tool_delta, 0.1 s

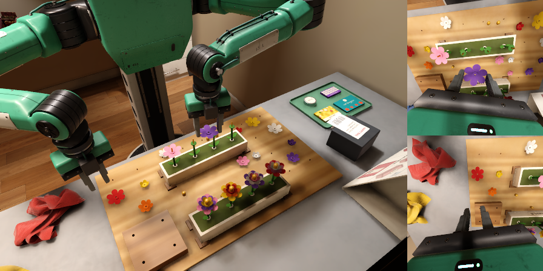R -275 506 370, 0 100 0, 79 0 61, 25. L -9 511 541, 0 100 0, 97 1 23, 52. Base. Camera 709, -3 70 71, 100 5 0

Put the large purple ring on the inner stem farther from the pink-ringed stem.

R500500500500500500500 L528517473499501516498 B500500500
